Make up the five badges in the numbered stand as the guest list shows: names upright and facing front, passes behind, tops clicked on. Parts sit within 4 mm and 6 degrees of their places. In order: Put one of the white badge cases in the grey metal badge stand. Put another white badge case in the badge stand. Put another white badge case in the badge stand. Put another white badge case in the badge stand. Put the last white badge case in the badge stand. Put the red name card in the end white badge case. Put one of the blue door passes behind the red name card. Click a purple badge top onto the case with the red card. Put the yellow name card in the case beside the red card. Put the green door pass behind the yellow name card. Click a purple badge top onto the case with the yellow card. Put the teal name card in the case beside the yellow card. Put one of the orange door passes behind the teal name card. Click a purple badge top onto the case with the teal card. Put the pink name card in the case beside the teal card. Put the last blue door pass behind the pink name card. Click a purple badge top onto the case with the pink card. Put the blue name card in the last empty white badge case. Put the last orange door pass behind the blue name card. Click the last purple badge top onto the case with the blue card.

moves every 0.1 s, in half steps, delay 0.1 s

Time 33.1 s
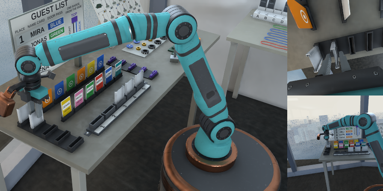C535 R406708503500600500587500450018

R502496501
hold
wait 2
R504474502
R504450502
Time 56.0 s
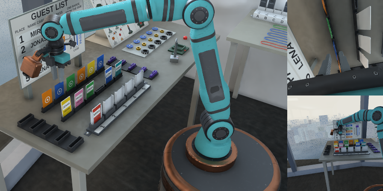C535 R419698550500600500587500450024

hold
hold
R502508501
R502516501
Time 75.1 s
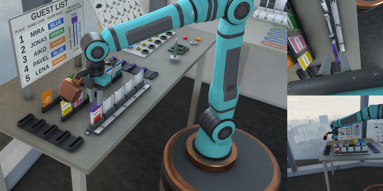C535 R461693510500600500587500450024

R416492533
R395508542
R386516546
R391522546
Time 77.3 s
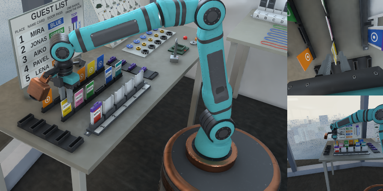C535 R432703521500600500587500450023

hold
hold
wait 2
R502474501
R504450502
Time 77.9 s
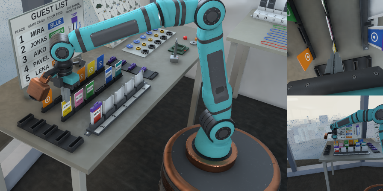C535 R432703521500600500587500450001

R506422501
R510404502
R519394502
R535392504
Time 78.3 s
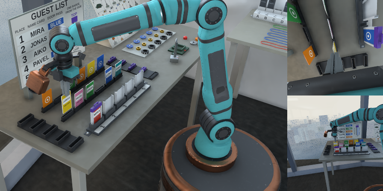C535 R433692521500600500587500450001

R564406508
R595424513
R620446515
R632460518
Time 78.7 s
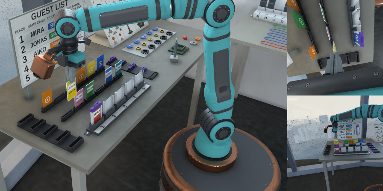C535 R442678523500600500587500450001

R632470518
R622476516
R599484513
R578492510
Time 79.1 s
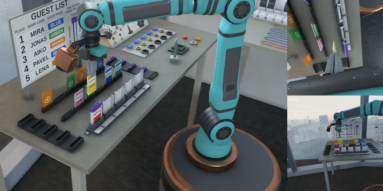C535 R462674525500600500587500450001

R562514507
R551532507
R541542505
R529538504
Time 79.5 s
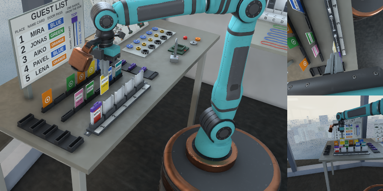C535 R471676527500600500587500450001

R516526503
hold
hold
hold
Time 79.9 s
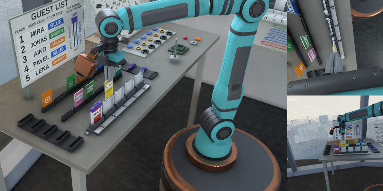C535 R473681527500600500587500450001

hold
R504502502
R503506503
R501512503
R501518503
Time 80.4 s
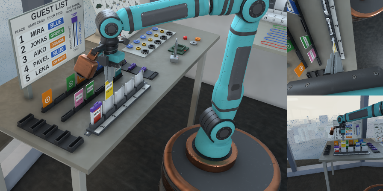C535 R474682527500600500587500450001

R502528501
R502540501
R502556501
R502566501
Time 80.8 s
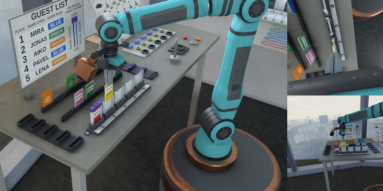C535 R473687527500600500587500450001

R502570501
R502564501
R504552502
R504536502
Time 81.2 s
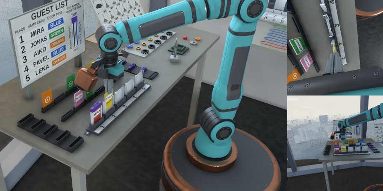C535 R473697527500600500587500450001

R504520502
R502508501
hold
hold
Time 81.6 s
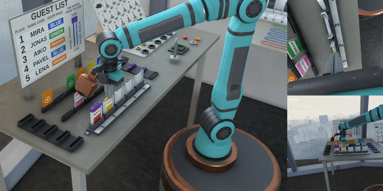C535 R473701527500600500587500450001

hold
R502498501500500500523
hold
hold
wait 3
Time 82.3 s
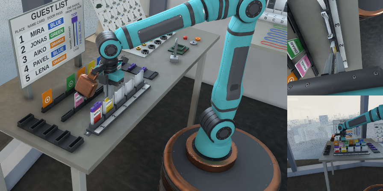C535 R473701527500600500587500450024

hold
hold
R504484502
R501470503
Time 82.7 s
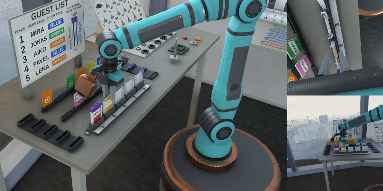C535 R473701527500600500587500450024

R491458511
R474458526
R446470549
R423484571
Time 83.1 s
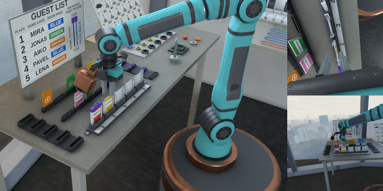C535 R471696529500600500587500450024

R404494585
R396500594
R395502596
R394502598
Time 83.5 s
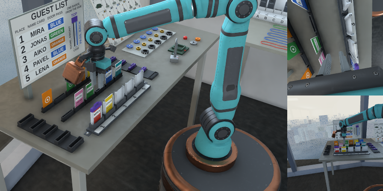C535 R456695542501600500587499450024

R392502599
R392504597
R399506591
R412506582
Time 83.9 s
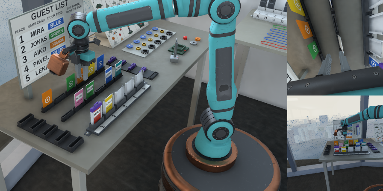C535 R439696556501600500587499450024

R435508564
R458508543
R477506523
hold
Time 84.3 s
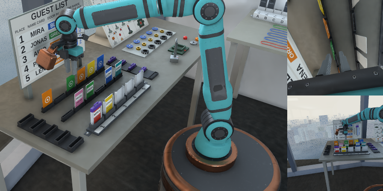C535 R428698566501600500587499450024

R498500504
hold
hold
hold
R502508501
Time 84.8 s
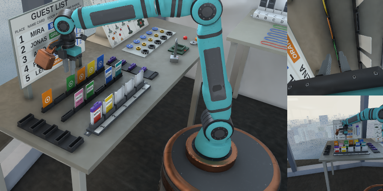C535 R428698566500600500587500450024

R502518501
R502524501
R502524501
R502518501
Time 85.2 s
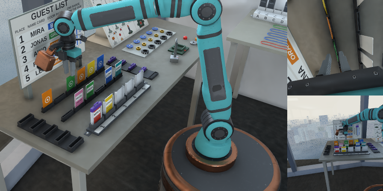C535 R427701566501600500587500450024

hold
hold
R502498501499500502476
hold
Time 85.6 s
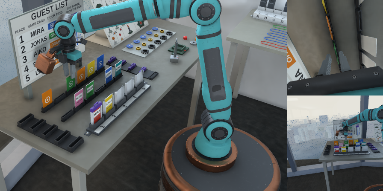C535 R427703566500600500587500450024

hold
hold
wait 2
R504474502
R504450500
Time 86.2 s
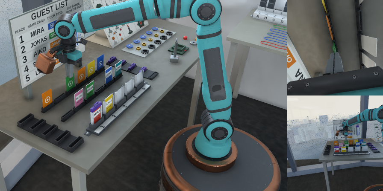C535 R427703566500600500587500450001

R511426494
R522414484
R547410462
R573412438
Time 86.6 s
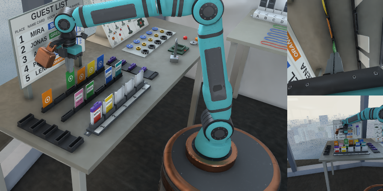C535 R429693565500600500587500450001

R594420419
R605430408
R612446403
R615460400
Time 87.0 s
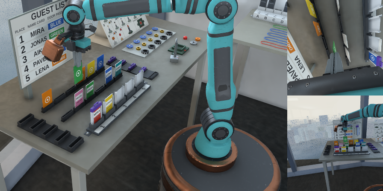C535 R443681553499600500587501450001

R620474399
R618482399
R610488406
R597494418
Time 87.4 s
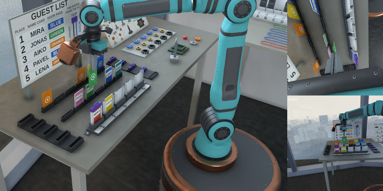C535 R461677537499600500587501450001

R571502442
R546510463
R525512483
R512506492
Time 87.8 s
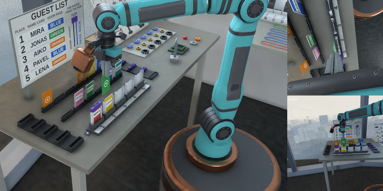C535 R471677528500600500587500450001

hold
hold
hold
hold
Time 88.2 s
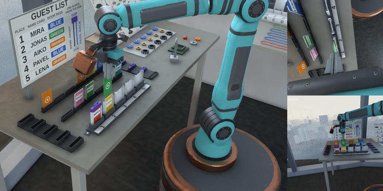C535 R472678528500600500587500450001

R502512501
R502524501
R502530501
R504528502
R504532502
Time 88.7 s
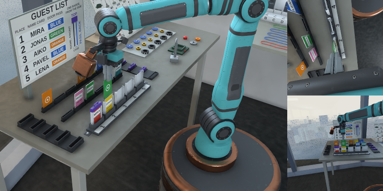C535 R472682528500600500587500450001

R504542502
R504556502
R502566501
R502562501
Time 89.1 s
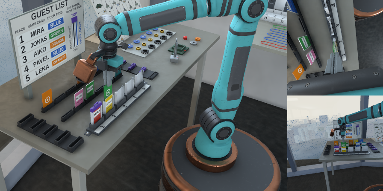C535 R472689528500600500587500450001

R502552501
R504538500
R504526500
R504516500
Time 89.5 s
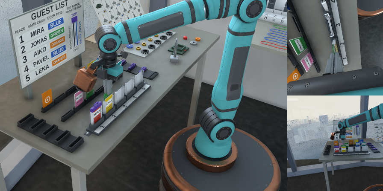C535 R472697528500600500587500450001

hold
hold
R502498501
hold
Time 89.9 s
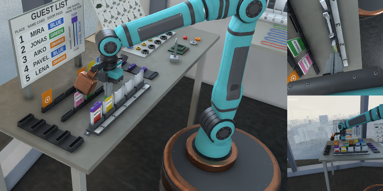C535 R472699528500600500587500450001

hold
R502498501500500500523
hold
hold
hold
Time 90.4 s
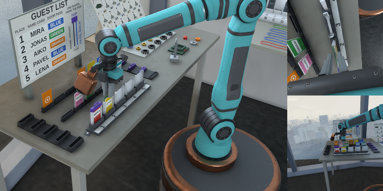C535 R472699528500600500587500450024

R502496501
hold
hold
R503488503
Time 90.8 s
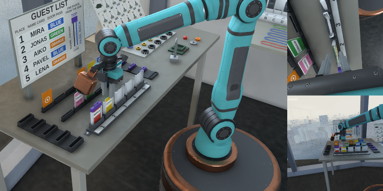C535 R472699528500600500587500450024

R505480509
R515478531
R527482558
R541490592
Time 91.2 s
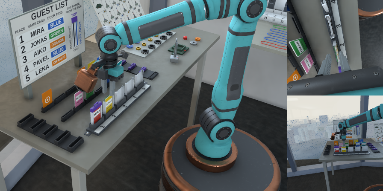C535 R474697531500600500587500450024

R550496616
R555500629
R559502635
R558502637
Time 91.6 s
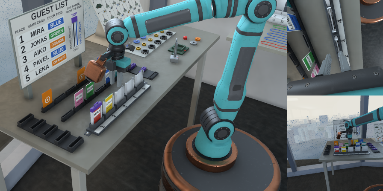C535 R481697549500600499587500450024

R560504637
R560504637
R560506637
R559504639
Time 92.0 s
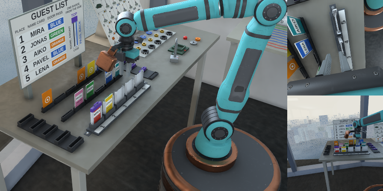C535 R490697571500600499587500450024

R558506638
R558512637
R557522634
R556536631
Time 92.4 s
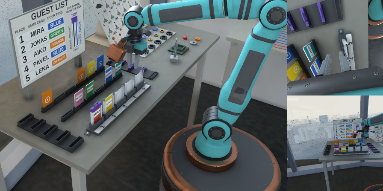C535 R498699592500600499587500450024

R554548628
R551558618
R546560605
R536552579
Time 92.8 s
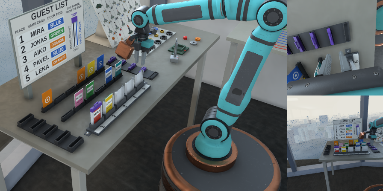C535 R505707610500600499587500450024

R525540552
R513524530
hold
hold
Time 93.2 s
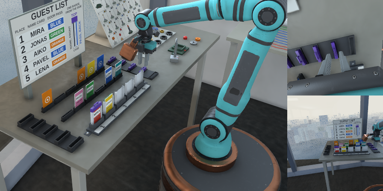C535 R508713617500600499587500450024

R502500501
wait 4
R501500498
R499500497
hold
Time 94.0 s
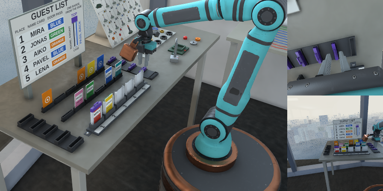C535 R508713617500600500587500450024

hold
hold
R503506499
R503514499
R503528499
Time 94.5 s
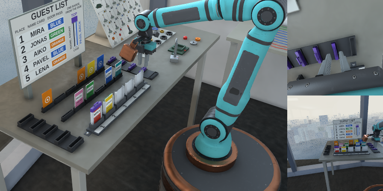C535 R508714617500600500587500450024

R500538500
R500538500
R501530498
R503518499
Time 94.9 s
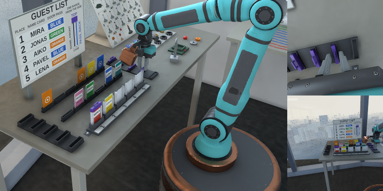C535 R508720617500600500587500450024

hold
hold
R500500500500500500476
hold
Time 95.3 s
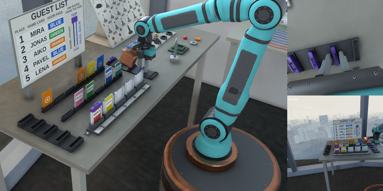C535 R508721617500600500587500450020

hold
hold
R503498499
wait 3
R501486498
R501472498
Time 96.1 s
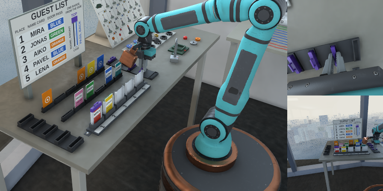C535 R508721617500600500587500450009

R499450493
R495434482
R481422453
R469418421
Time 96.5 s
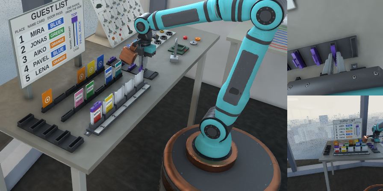C535 R508714616500600500587500450009

R457420392
R452428375
R448442364
R444456358
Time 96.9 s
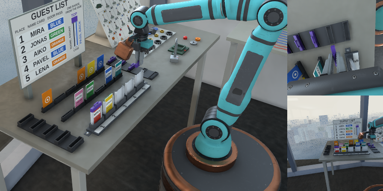C535 R501702600500600501587500450009

R443470355
R442478353
R443484351
R443486351
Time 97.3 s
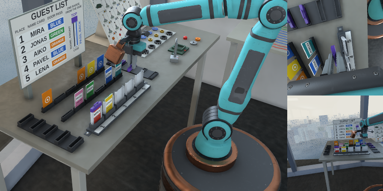C535 R492697578500600501587500450009

R443486351
R441488350
R441490350
R443492351
